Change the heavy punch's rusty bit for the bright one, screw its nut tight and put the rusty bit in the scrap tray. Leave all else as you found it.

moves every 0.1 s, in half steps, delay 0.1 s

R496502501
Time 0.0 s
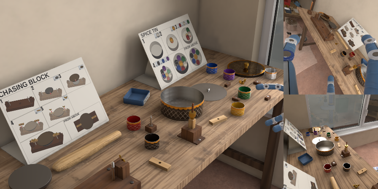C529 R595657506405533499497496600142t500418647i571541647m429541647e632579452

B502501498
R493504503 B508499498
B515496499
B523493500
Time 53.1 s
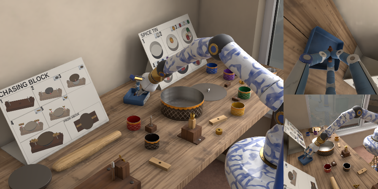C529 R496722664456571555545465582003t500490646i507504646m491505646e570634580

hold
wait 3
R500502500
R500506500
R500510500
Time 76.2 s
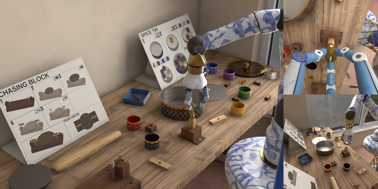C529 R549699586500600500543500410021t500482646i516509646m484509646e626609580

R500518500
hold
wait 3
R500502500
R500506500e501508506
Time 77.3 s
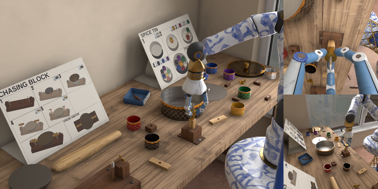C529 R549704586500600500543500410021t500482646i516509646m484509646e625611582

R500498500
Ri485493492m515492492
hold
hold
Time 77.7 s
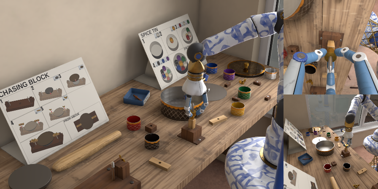C529 R549704586500600500543500410021t500481646i516509646m485509646e625611582

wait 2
R500500500500550500500
R500500500500600500500
R500500500500618500500
R502500500498620500500e476462465
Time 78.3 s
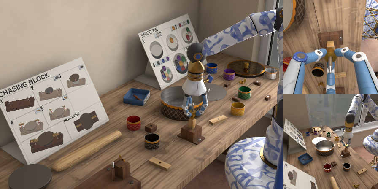C529 R549704586500600500498501400021t500481646i516509646m485509646e621605576

R502500500498620500500
R500500500500620500500
R500500500500622500500
R502500500500622502500m514490492e473476467
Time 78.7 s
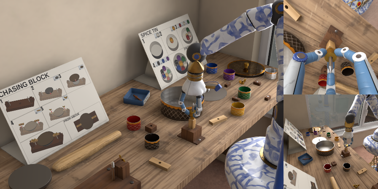C529 R549704586501600501421501439021t500481646i516509646m485509646e615597568

R502500500498620502500
R502500500498620502500
R500500500498618500500
R500500500500620500500
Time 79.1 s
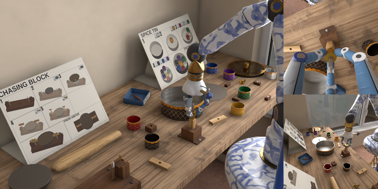C529 R549704586500600500402500522021t500481646i516509646m484509646e609593561

R500502500500622500500
R500502500498620502500e479492478
R500500500498620502500
R502500500500620500500
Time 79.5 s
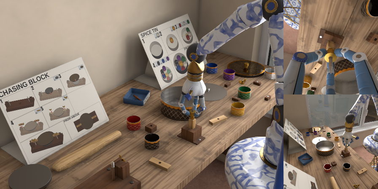C529 R549704586500600500446500584021t500481646i516509646m484509646e605591556

R500502498500620500500
R500502500500620502500e484494487
R500502500498622502500
R502502500498620502500
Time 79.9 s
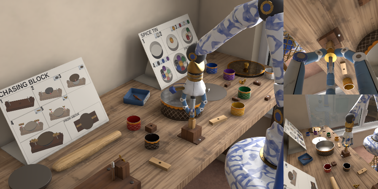C529 R549704586500600501542499591021t500481646i516509646m484509646e600589551

R500502500500620500500
R500502500500618500500
R500502500500620502500
R500502500500620502500
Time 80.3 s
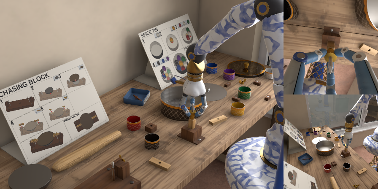C529 R549704586500600500597500525021t500481646i516509646m484509646e596588547

R500502500500620502500e490500490
R500502500500610500500e484500487
R502502500500572500500
R500502500
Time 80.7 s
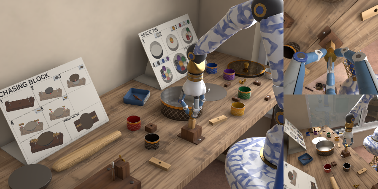C529 R550704586500600500588500452021t500481646i516509645m484508646e594588545

R500502500500504500500
hold
hold
Rt500509496i489495495m511494494
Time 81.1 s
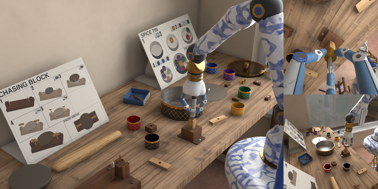C529 R549704586500600500581500441021t500481646i516509645m484508646e593588544

R502502502500488500500t500503499i496498499m504498499e493502495
R502502502500448500500t500499500i501500500m499500500
R500502500500404498500t500499500i501500500m499501500
R500504500502380498500t500498500i502500500m499501500
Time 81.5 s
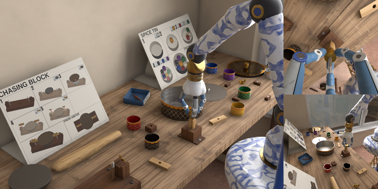C529 R550704586500600500596500473024t500479646i517510646m482509646e593588544

R500502500500378500500t500498500i502501500m499502500
R500500500500378500500i502501500
R500500500500378500500
R500500500500380498500m499501500
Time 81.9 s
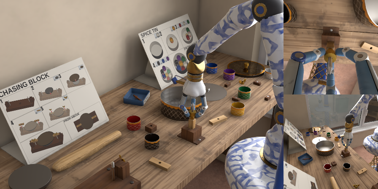C529 R549705586500600500581500558028t500477646i519511646m481510646e596588547

R500498500500380498500t500499500i502501500m498501500
R500498500500380500500m498501500
R500500500500380500500t500499500
R500500500500380500500t500499500m499501500
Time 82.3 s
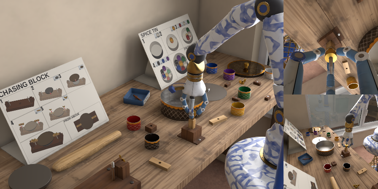C529 R549704586500600500517500599031t500476646i520512646m480511646e598589549

R500500500500380500500e523506522
R500500500500380498500
R500500500502380498500
R500500500500380500500
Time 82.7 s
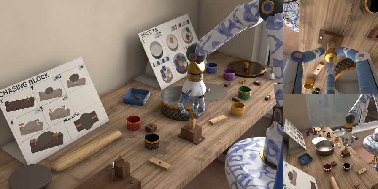C529 R549705586501600501427500568032t500476646i521512646m479512646e603590554

R500500500500380500500
R500500500500382500500e526512529
R500500500502378498500
R500500500502380498500
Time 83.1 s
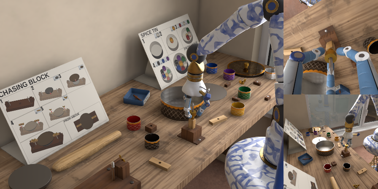C529 R549705586500600500401500486032t500476646i521512646m479512646e608592560

R500500500500380498500
R500500500500380500500e532524538
R500500500500380500500
R500500500500382500500
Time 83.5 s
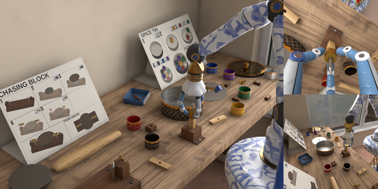C529 R549705586500600500440500420032t500476646i521512646m479512646e612595565

R500500500502380500500
R500500500502380500500
R500500498502388498500e528536537
R500500500500428500500
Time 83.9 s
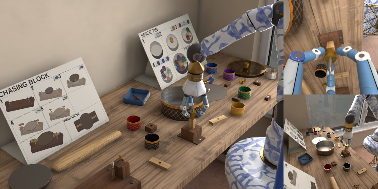C529 R549705586500600500532500405032t500476646i521512646m479512646e620603575

R502500500500474500500
hold
hold
Rt500502500i499499500m502499500
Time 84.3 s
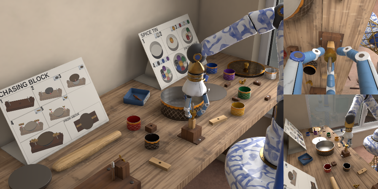C529 R550705586500600500543500410032t500476646i521512646m479512646e621605576

R500500500500502500500t500504500i497498500m504498500
Rt500504500
R500500500500502500500t500504500i497498500m504498500
R500500500500504500500t500499500i497498500m504498500
R500500500500512500500t500499500i497498501m499500500
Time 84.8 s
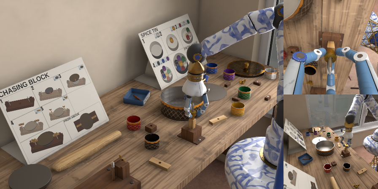C529 R550705586500600500541500409025t500479647i518510646m482511647e621605576

R500500500500550500500t500503499i498499499m503498499
R500500500498592500500t500509497i492496496m509495496
R500500500498616500500t500513495i487493492m515491492
R500498500500620502500t500513494i485492491m516490491
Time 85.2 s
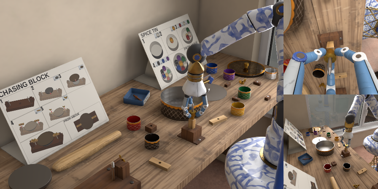C529 R550705586501600500497500400022t500480646i516508646m484511646e617600571

R500498500500622502500i485493492
R500498500498618500500m514489492
R500498500498618500500e474482471
R500498500500620500500
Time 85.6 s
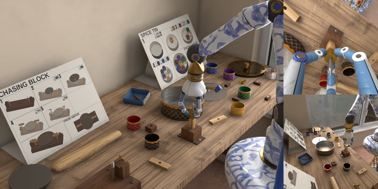C529 R549705586500600500427500431021t500481646i516508645m485511646e612595564

R502500500500620500500
R500500500500620502500
R500498500498620502500
R502498500498620502500
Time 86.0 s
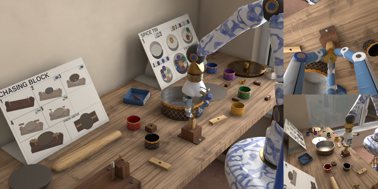C529 R549705586500600501401500513021t500481646i516508645m485510646e606592558

R502500500500620500500e481492482
R500500500500620500500i485494492
R500500500500620502500
R500500500500620502500
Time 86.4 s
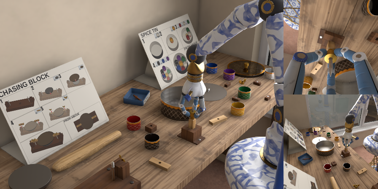C529 R549705586501600500447500585021t500481646i516508645m485510646e602590554

R502500500500620502500
R502500500500620502500
R500500500500618500500
R500500500498620500500
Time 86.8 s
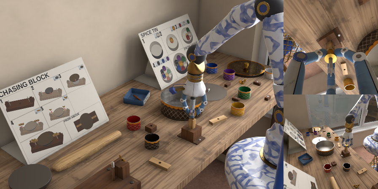C529 R549705586500600500532500595021t500482646i516508645m485510646e598589549

R500500500500620502500e490498490
R500500500500618502500
R502500500500618500500i485495493m514489491
R500500500500620500500
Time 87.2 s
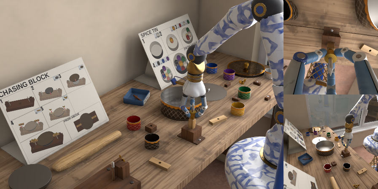C529 R549705586500600500597500524021t500482646i516508645m485510646e594588546

R500500498500620500500
R502500500500610502500
R502500500500570500500
R500500500500528500500
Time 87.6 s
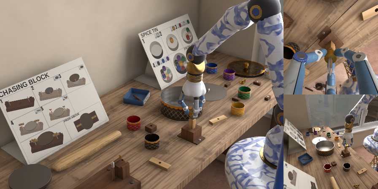C529 R549705586500600500588500452021t500482646i516509645m484510646e591588543

hold
hold
Rt500509496i489496495m511492494
R502500500500490500500t500503499i496498498m504497498
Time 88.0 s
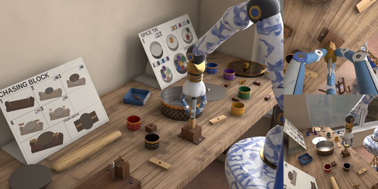C529 R549705586500600500581500441021t500481646i515509645m484510646e591588543

R502500500500448498500t500499500i501500500m499500500
R500500500502404498500t500499500i501501500m499501500
R500500500500384500500t500498500i502501500m499501500
R500500500500382500500t500498500i502501500m499502500
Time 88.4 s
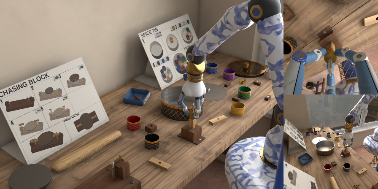C529 R549705586500600500600500495026t500479646i517511646m482511646e593588544

R500500500500378498500
R500500498500380498500
R500500500500378500500
R500500500500382500500i501500500
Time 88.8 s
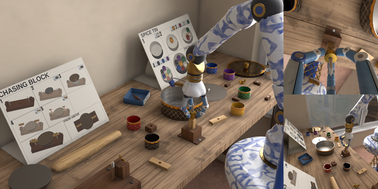C529 R549705586500600500566500575028t500478646i518511646m481512646e595588547

R500498500500380500500m499500500
R500498500500380500500t500499500i502501500e521504518
R500500500500380500500m499500500
R500500500500380498500t500498500m499500500
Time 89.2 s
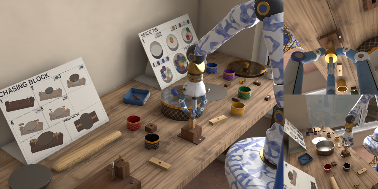C529 R549705586500600500495500600030t500477646i520511646m480512646e598589550

R500500500500382498500m499500500
R500500500500382500500
R500500500500378500500e524508524
R500498500502378500500i501500500
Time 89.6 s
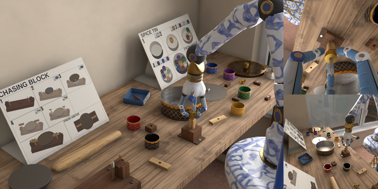C529 R549705586500600500413500549032t500476646i520512646m479512646e603590555

R500498500502382500500
R500500500500382498500
R500500500500380498500
R500500500500380498500e529518533
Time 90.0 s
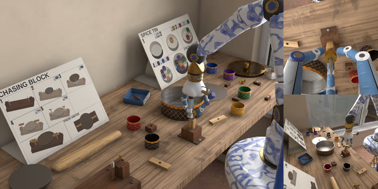C529 R549705586500600500406500465033t500476646i521512646m479512646e608593560

R500500500502380500500
R500500500502380500500
R500500500500380498500
R500500500500382498500
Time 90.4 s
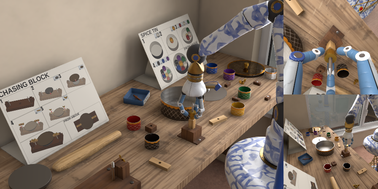C529 R549705586500600500459501409033t500476646i521512646m479512646e613596566

R500500500500380500500e534532540
R500498498502390500500
R502498500502428500500
R500500500500472500500
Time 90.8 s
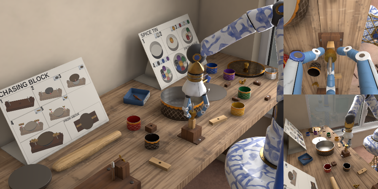C529 R550705586500600501541500409033t500476646i521512646m479512646e619603574

hold
hold
Rt500502500i499500500m502499500
R500500500500502500500t500504500i497499500m504498500
R500500500500504500500
